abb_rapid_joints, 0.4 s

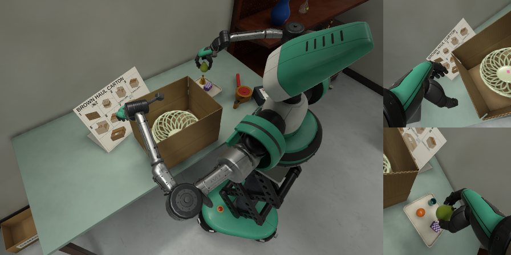R joints 105 57 -104 103 75 -56 34, 548 -208 266, -1 -6 -100, 95 30 -3, 41, tips 15 18 124, 24 75 126, 6 75 125, -10 42 56, -22 41 51. L joints 105 86 -86 111 86 -68 17, 471 365 359, 1 0 -100, -99 17 -1, 75, tips 15 -1 125, 21 -92 125, 4 -91 126, -13 -93 121, -27 -94 107. Torso joints 333. Base. Camera -81 662 1104, 38 -46 -80, -77 -64 1
T_ROB_R: MoveAbsJ [105.4,57.2,-104.0,103.1,74.6,-56.3,33.8], vmax, fine, tool0;
T_ROB_R: g_MoveTo 41.4;
T_ROB_R: Set_thumb [15.0,18.2,124.4];
T_ROB_R: Set_index [23.6,74.7,125.6];
T_ROB_R: Set_middle [6.5,74.6,125.4];
T_ROB_R: Set_ring [-9.8,42.0,55.9];
T_ROB_R: Set_little [-21.9,41.3,51.1];
T_ROB_L: MoveAbsJ [104.8,86.1,-86.2,111.3,86.0,-68.5,16.9], vmax, fine, tool0;
T_ROB_L: g_MoveTo 75.4;
T_ROB_L: Set_thumb [15.0,-1.4,124.5];
T_ROB_L: Set_index [21.3,-92.2,125.1];
T_ROB_L: Set_middle [4.1,-91.5,125.6];
T_ROB_L: Set_ring [-12.9,-92.8,121.3];
T_ROB_L: Set_little [-27.1,-93.6,107.3];
Set_torso [332.7];
Set_base [0.0,0.0,0.0];

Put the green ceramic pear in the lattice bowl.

T_ROB_R: MoveAbsJ [113.6,54.1,-100.8,110.5,84.6,-65.1,29.4], vmax, fine, tool0;
T_ROB_R: g_MoveTo 26.4;
T_ROB_R: Set_thumb [15.9,34.7,121.4];
T_ROB_R: Set_index [22.5,65.2,124.1];
T_ROB_R: Set_middle [6.3,66.1,123.2];
T_ROB_R: Set_ring [-9.9,42.2,55.6];
T_ROB_R: Set_little [-21.2,40.5,51.8];
T_ROB_L: MoveAbsJ [104.9,86.0,-86.2,111.2,86.0,-68.6,16.8], vmax, fine, tool0;
T_ROB_L: Set_thumb [15.0,-1.5,124.5];
T_ROB_L: Set_index [21.3,-92.4,125.1];
T_ROB_L: Set_middle [4.1,-91.7,125.7];
T_ROB_L: Set_ring [-12.9,-93.0,121.3];
T_ROB_L: Set_little [-27.2,-93.7,107.2];
Set_torso [331.6];
Set_base [0.2,-0.1,0.0];
